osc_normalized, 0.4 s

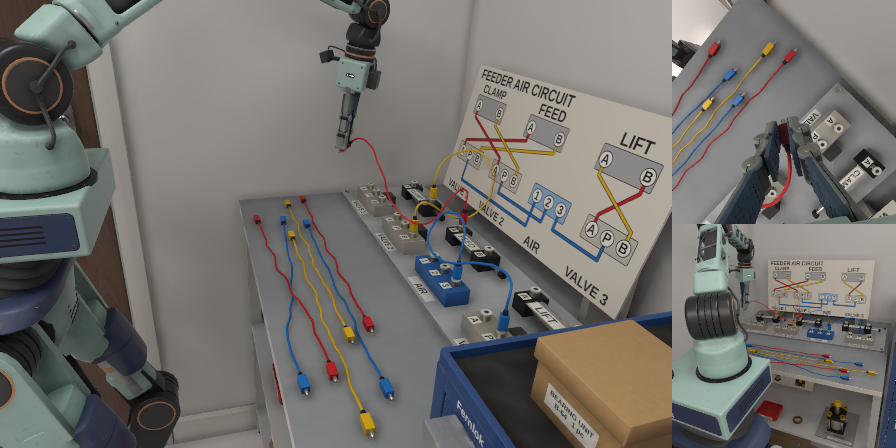R 574 297 185, -14 9 -99, 53 85 0, 12. Base. Camera 272 -794 504, 23 87 -43, 97 -25 2

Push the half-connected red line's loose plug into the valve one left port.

[0.137, 0.107, 0.110, -0.161, -0.410, 0.549, 1.00, 0.000, 0.000, 0.000]
